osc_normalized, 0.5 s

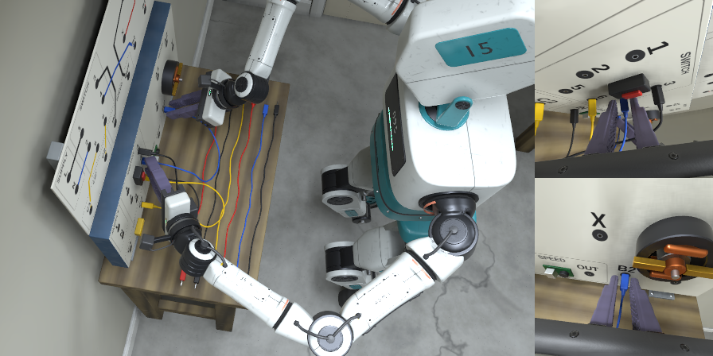R 627 -146 111, 72 -12 -69, -17 -99 0, 20. L 662 46 209, 43 -86 -28, -6 -34 94, 22. Camera 503 536 1464, -7 -35 -93, -100 1 7

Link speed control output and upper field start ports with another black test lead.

[-0.205, 0.044, 0.177, 0.008, 0.002, -0.104, 0.69, -0.134, 0.224, 0.009, 0.070, 0.058, 0.097, 0.69]
